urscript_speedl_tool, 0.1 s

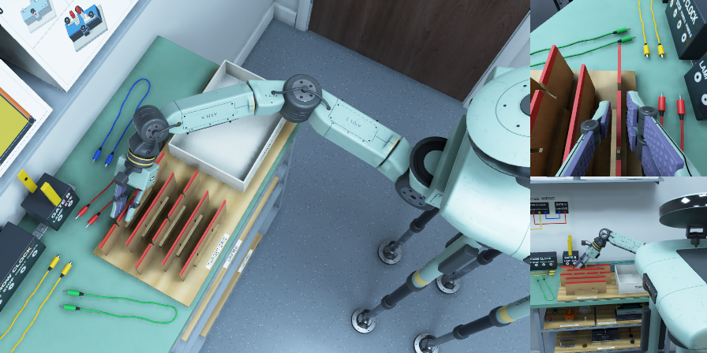R -275 1401 470, -31 74 -59, -88 0 47, 20. Base. Camera 1489, 5 93 38, 100 -5 0

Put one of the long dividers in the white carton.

speedl(in_tool([0.002, 0.000, -0.005, 0.00, 0.00, 0.00]), a=5)
rq_move(255)
set_base([0.000, 0.000, 0.00])
